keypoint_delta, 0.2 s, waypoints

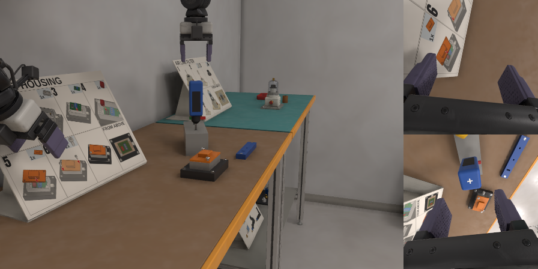R -18 49 1193, -1 100 5, 100 0 10, 66. L -317 191 714, 23 79 57, 92 0 -38, 94. Base. Camera 347, 0 24 97, 100 1 0

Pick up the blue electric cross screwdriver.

R498522513500500491500500488 L500500500 B500500500
